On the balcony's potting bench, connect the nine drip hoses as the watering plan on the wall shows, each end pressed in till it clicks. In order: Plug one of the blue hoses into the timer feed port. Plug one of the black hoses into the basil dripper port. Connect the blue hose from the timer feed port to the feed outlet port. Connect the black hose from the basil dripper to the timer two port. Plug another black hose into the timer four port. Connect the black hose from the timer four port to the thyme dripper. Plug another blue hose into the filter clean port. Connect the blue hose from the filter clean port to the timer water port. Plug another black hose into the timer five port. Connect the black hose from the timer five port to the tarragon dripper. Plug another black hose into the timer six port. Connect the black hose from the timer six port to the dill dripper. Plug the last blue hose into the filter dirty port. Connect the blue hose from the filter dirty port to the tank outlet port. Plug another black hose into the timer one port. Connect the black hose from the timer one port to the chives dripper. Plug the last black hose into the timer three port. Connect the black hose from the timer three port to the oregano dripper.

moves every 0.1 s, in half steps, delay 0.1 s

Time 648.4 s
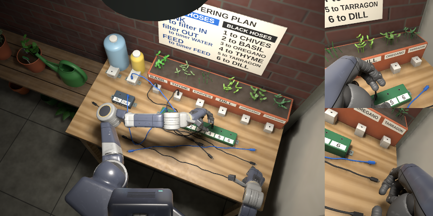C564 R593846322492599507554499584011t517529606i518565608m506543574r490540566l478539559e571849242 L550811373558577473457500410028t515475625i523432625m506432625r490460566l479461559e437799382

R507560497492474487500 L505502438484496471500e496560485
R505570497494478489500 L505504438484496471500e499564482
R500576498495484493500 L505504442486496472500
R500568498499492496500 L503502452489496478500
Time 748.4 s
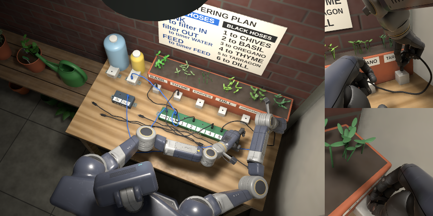C564 R638854394498597525600503496000t516539624i523555625m506548623r490541561l479540555e590810306 L595847369566574510466542416026t516481606i516425608m506456574r490460566l479461560e476819363

R499518496
hold
hold
R497518495t500506498i499495499r500501499l500500499
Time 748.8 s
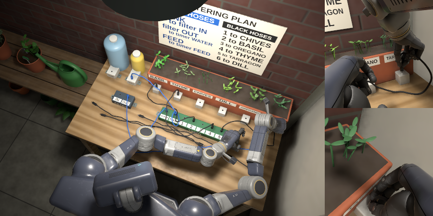C564 R638855394498597525600503496000t516539624i524556625m506548624r490541561l479540555e590811306 L594847369566574510466542416026t516481606i516425608m506456574r490460566l479461560e476819363

R495522495m500499500r500501498l500500498e500500500
R497532493t499507498
R499540492r499501498l500501498
R499540492
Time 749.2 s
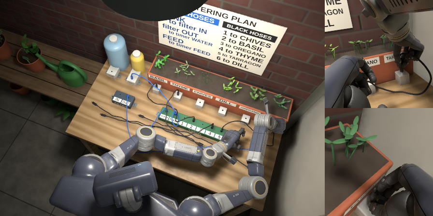C564 R638855394499597526600502497000t516539624i524556626m506548624r490542559l479540554e590810306 L594847369566574510466542416026t516481606i516425608m506456574r490460566l479461560e476819363

R502540490r500501498
hold
hold
Ri499492498
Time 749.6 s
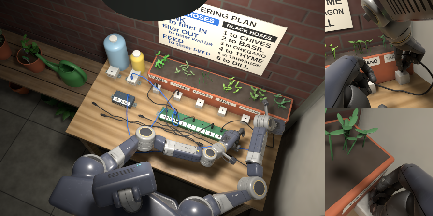C564 R638860393498597525600503496000t514538624i524558627m506547624r490543557l478541552e589812305 L594847369566574510466542416026t516481606i516425608m506456574r490460566l479461560e476819363

hold
hold
hold
R492506499
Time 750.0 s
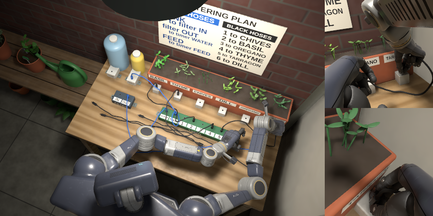C564 R638860393498597524600503496000t514538625i525557627m506547624r490543557l478541552e589812305 L595847369566574510466542416026t516481606i516425608m506456574r490460566l479461560e476819363

R488510498t502507498i498493498
R490510498m500501500r500499501
Rt501506498i498493497l501499501
Rr500499502
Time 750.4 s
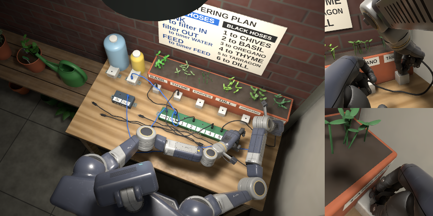C564 R637861393498597525600503496000t514538624i525558627m506548624r490543557l478541552e589813305 L595847369566574510466542416026t516481606i516425608m506456574r490460566l479461560e476819363

Rt501505499l500499501
Rt501504499i498493498l500500501
Rm500501501
hold
R496502497t501503499i498494498r500500501l500500501
R498498498r500500502l500499502
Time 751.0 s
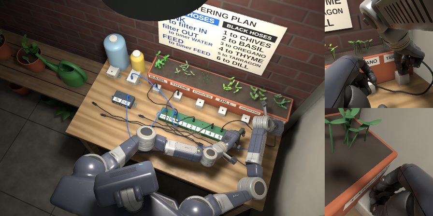C564 R637861393498597525600503496000t514538624i525558627m506548623r490542559l479540554e589813305 L595847369566574510466542416026t516481606i516425608m506456574r490460566l479461560e476819363

R498496498m500502501
R496494497r500499502
R496492497t502503499l501500501
R496490497r500499502l501500501
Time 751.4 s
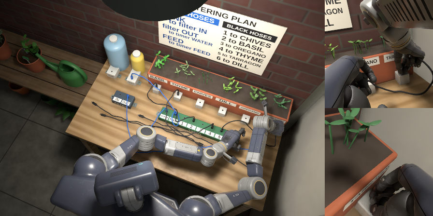C564 R637861393498597524600503496001t514537624i525558626m506549624r490541561l478539556e589813305 L595847369566574510466542416026t516481606i516425608m506456574r490460566l479461560e476819363

R496488497
R496486497l500500501
hold
Ri499495499l500500501
